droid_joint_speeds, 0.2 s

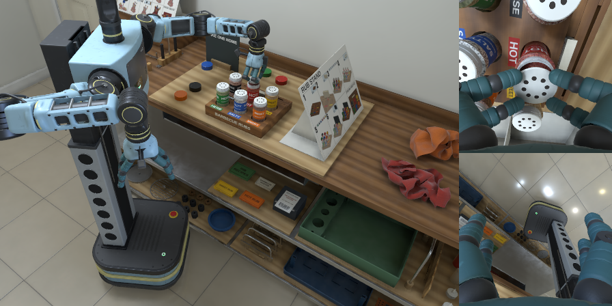R joints 63 129 -46 134 -62 93 -6, 242 -421 253, 0 0 -100, -95 -31 0, 112, tips 19 -66 131, 19 66 131, -19 66 131, -19 -66 131. L joints 73 48 -64 92 -101 104 110, 512 251 150, -1 0 -100, 35 94 0, 25, tips 19 21 109, 19 -21 109, -19 -20 109, -19 20 109. Torso joints 725. Base. Camera 508 -1095 966, -5 74 -67, 100 9 2

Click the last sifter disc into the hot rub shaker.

[0.00, 0.00, 0.00, 0.00, 0.00, 0.00, 0.00, 0.00, 0.000, 0.000, 0.000, 0.000, 0.000, 0.000, 0.000, 0.000, 0.000, 0.000, 0.000, 0.000, -0.03, 0.01, -0.01, 0.01, -0.02, -0.04, 0.00, 0.91, 0.000, 0.000, 0.000, 0.000, 0.000, 0.000, 0.000, 0.000, 0.000, 0.000, 0.000, 0.000, 0.000, 0.000, 0.000, 0.00]
